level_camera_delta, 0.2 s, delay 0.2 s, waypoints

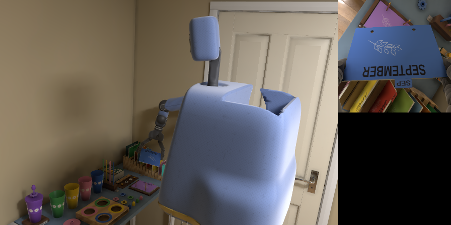R -84 829 1929, -25 94 -21, -96 -26 -2, 146, tips 0 -84 175, 15 75 177, -15 93 176. Base. Camera 1034, 2 26 97, 100 -6 0

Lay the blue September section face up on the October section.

R494556447456536485486t500513504i500481502m500500500 B500500500
